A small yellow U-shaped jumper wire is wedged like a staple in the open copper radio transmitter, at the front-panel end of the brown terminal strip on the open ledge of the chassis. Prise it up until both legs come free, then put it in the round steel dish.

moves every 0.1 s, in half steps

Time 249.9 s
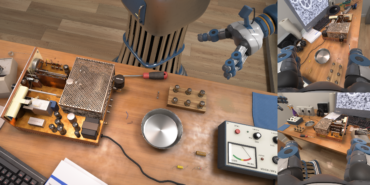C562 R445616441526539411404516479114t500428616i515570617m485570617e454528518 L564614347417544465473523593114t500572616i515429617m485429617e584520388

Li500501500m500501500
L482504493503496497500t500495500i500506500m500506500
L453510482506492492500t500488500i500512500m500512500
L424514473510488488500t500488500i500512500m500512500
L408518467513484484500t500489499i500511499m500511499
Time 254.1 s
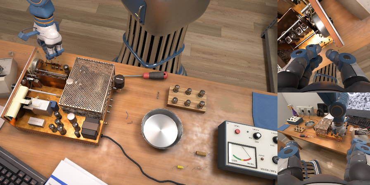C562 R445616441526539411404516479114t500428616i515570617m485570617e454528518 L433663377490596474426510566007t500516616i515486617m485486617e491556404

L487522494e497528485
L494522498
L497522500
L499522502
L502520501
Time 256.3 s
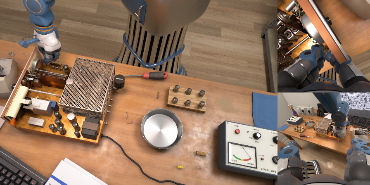C562 R445616441526539411404516479114t500428616i515570617m485570617e454528518 L431670377490596474426510566000t500508615i516493619m484493619e490563401

L500490500
L502486501t500499499
L504480501t500498499i499503498m501501499
L507474501499500502500
L516466500499500504500i499502499
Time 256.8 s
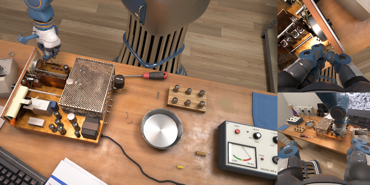C562 R445616441526539411404516479114t500428616i515570617m485570617e454528518 L432665377489596474426509566000t500508615i516494618m485496618e491559402

L521460499499502507500
L525456497500502510500
L527456498500502510500
L523464500499502507500
L516474500
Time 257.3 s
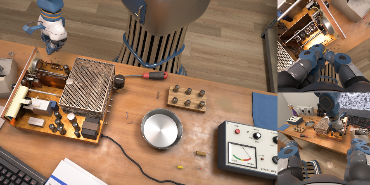C562 R445616441526539411404516479114t500428616i515570617m485570617e454528518 L438655376481595474426504568000t500508615i515494619m485496618e498545402

L507486501502500501500
hold
hold
hold
L520492488498502499500e509486502
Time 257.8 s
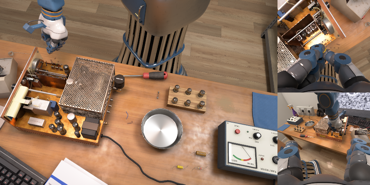C562 R445616441526539411404516479114t500428616i515570617m485570617e454528518 L439653376480595474427503568000t500508615i515494619m485496618e499543402

L543486473497504497500
L564482462498506496500
L579482453499508494500
L587484446498510493500
L588490445495510493500
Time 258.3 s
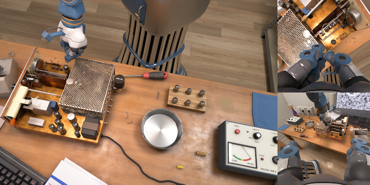C562 R445616441526539411404516479114t500428616i515570617m485570617e454528518 L459649364483595473432508573000t500508615i515494619m485496618e509535396

L588496448496510492500e539478480
L588498448498510493500
L591500445498510493500
L591500445496510492500
L589500446496510492500
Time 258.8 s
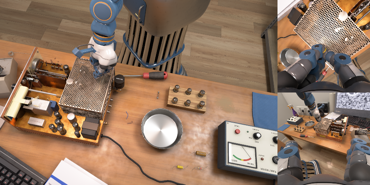C562 R445616441526539411404516479114t500428616i515570617m485570617e454528518 L484649349487595472441515579000t500508615i515494619m485496618e521530389

L588500448498510493500
L588502448498510493500
L588506445495510493500e533500475
L589512446495508493500e527506476
L588518448498508493500e529512470
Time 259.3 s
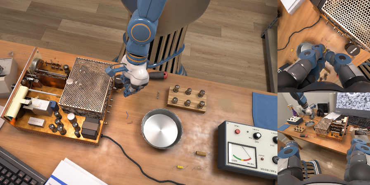C562 R445616441526539411404516479114t500428616i515570617m485570617e454528518 L509651334490595470449521583000t500508615i515494619m485496618e532530381

L585524448498508493500e526520467
L584530447497508495500
L584536449497508495500
L581538450497508495500e512538463
L573538454498508496500e518540461
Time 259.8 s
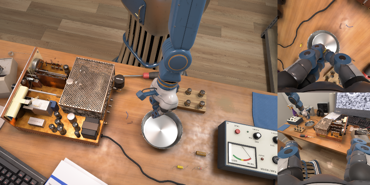C562 R444616441526539411404516479114t500428616i515570617m485570617e454528518 L530659322493595468457526586000t500508615i515494619m485496618e537538371

L567538459498506496500e508542468
L549532470e502536476
L531520481498502499500
L516508490498502499500
hold
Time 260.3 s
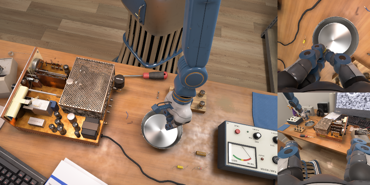C562 R445616441526539411404516479114t500428616i515570617m485570617e454528518 L542667314494594468460527588000t500508615i515494619m485495618e539546365

L500500500
hold
L499502502
L496512502
L493524505500502500500
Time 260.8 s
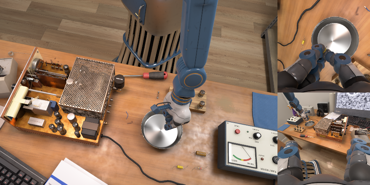C562 R445616441526539411404516479114t500428616i515570617m485570617e454528518 L541668315494594468460527588000t500508615i515494619m485495618e537547365

L491534505500504500500
L488540506500504500500
L492538504
L495534503
L496530502500502500500
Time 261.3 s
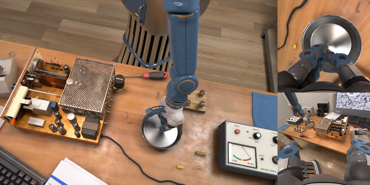C562 R445616441526539411404516479114t500428616i515570617m485570617e454528518 L539679316493594468463527589000t500508615i515494619m485495618e529557364

L499528502
L500524503
L499520502
L500510500
hold
